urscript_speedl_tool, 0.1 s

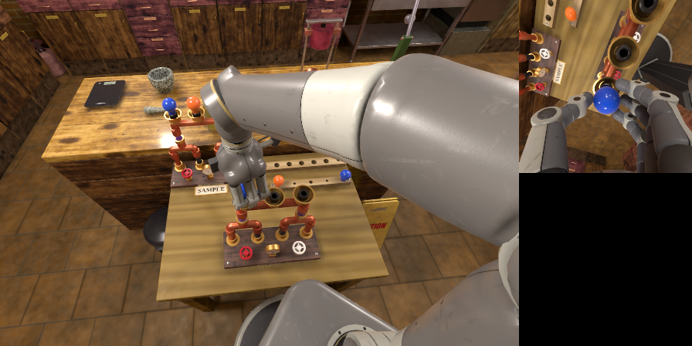R -42 524 314, 0 100 1, 44 1 -90, 46, tips 0 -33 176, 30 25 177, 0 36 179, -30 24 177. Base. Head 32 55. Camera 922, 0 82 57, 100 0 0

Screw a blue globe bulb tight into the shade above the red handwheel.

speedl(in_tool([0.000, 0.000, 0.000, 0.02, 0.01, -1.63]), a=5)
rq_move(164)
set_thumb([0.000, -0.032, 0.000])
set_index([0.000, 0.044, 0.005])
set_middle([0.000, 0.017, 0.000])
set_ring([0.000, 0.049, 0.005])
set_base([0.000, 0.000, 0.00])
set_head([0.00, 0.00])
